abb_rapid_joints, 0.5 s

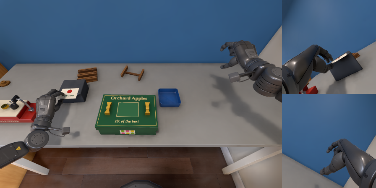R joints 60 75 -63 108 -11 -25 93, 599 -360 262, 78 8 -62, 62 6 79, 46, tips 15 -7 124, 21 68 125, 5 41 64, -10 38 59, -22 37 54. L joints 10 69 -45 106 -70 -49 134, 508 391 84, 86 6 -50, -50 -3 -87, 8, tips 15 -35 125, 24 -57 126, 6 -59 125, -10 -40 66, -21 -39 59. Torso joints 284. Base. Head 0 46. Camera 94 0 572, 66 0 -75, 0 -100 0
T_ROB_R: MoveAbsJ [60.3,75.0,-63.4,107.7,-10.9,-25.3,92.8], vmax, fine, tool0;
T_ROB_R: g_MoveTo 45.6;
T_ROB_R: Set_thumb [14.8,-6.6,124.1];
T_ROB_R: Set_index [20.9,67.5,124.9];
T_ROB_R: Set_middle [5.5,40.5,64.1];
T_ROB_R: Set_ring [-9.5,37.8,59.1];
T_ROB_R: Set_little [-21.8,37.3,54.3];
T_ROB_L: MoveAbsJ [10.1,69.0,-44.6,105.7,-70.4,-49.1,133.8], vmax, fine, tool0;
T_ROB_L: g_MoveTo 7.6;
T_ROB_L: Set_thumb [15.1,-35.4,124.8];
T_ROB_L: Set_index [24.0,-57.4,125.8];
T_ROB_L: Set_middle [6.0,-58.6,125.3];
T_ROB_L: Set_ring [-10.0,-40.0,65.9];
T_ROB_L: Set_little [-21.3,-39.0,59.2];
Set_torso [284.0];
Set_base [0.0,0.0,0.0];
Set_head [-0.1,45.7];

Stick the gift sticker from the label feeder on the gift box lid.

T_ROB_R: g_MoveTo 45.9;
T_ROB_R: Set_thumb [14.8,-6.9,124.4];
T_ROB_R: Set_index [21.0,66.8,124.9];
T_ROB_R: Set_ring [-9.6,38.2,59.6];
T_ROB_R: Set_little [-22.2,37.4,54.3];
T_ROB_L: MoveAbsJ [9.9,69.5,-44.5,105.9,-70.7,-48.9,134.4], vmax, fine, tool0;
T_ROB_L: g_MoveTo 0.0;
T_ROB_L: Set_thumb [16.2,-48.3,121.1];
T_ROB_L: Set_index [22.6,-47.2,123.5];
T_ROB_L: Set_middle [6.0,-51.1,123.5];
T_ROB_L: Set_ring [-10.0,-39.9,64.9];
T_ROB_L: Set_little [-21.0,-39.0,59.2];
Set_head [-0.1,45.8];
